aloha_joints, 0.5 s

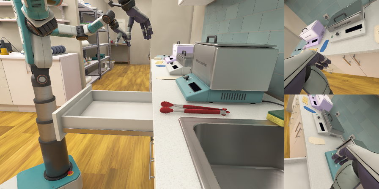R joints 36 119 -29 117 105 -49 11, 395 -464 422, 2 -5 -100, 100 4 1, 90, tips 15 -5 122, 21 99 120, 4 100 123, -12 100 120, -28 99 100. L joints 84 16 -67 94 47 -98 66, 580 -28 360, 0 0 -100, -100 0 0, 93, tips 15 10 122, 21 -103 119, 4 -105 123, -13 -106 119, -28 -102 98. Torso joints 443. Camera -116 -1146 424, 59 74 -33, 79 -62 2
[1.468, 0.287, -1.175, 1.644, 0.825, -1.707, 1.147, 1.00, 0.015, 0.010, 0.122, 0.021, -0.103, 0.119, 0.004, -0.105, 0.123, -0.013, -0.106, 0.119, -0.028, -0.102, 0.098, 0.621, 2.079, -0.512, 2.035, 1.841, -0.849, 0.187, 0.97, 0.015, -0.005, 0.122, 0.021, 0.099, 0.120, 0.004, 0.100, 0.123, -0.012, 0.100, 0.120, -0.028, 0.099, 0.100, 0.443]

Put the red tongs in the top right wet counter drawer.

[1.468, 0.287, -1.175, 1.645, 0.825, -1.708, 1.148, 1.00, 0.015, 0.010, 0.122, 0.021, -0.103, 0.119, 0.004, -0.105, 0.123, -0.013, -0.106, 0.119, -0.028, -0.102, 0.098, 0.770, 2.000, -0.835, 1.842, 1.847, -0.720, -0.318, 0.87, 0.015, -0.001, 0.122, 0.021, 0.095, 0.121, 0.004, 0.095, 0.123, -0.012, 0.095, 0.120, -0.027, 0.096, 0.101, 0.443]
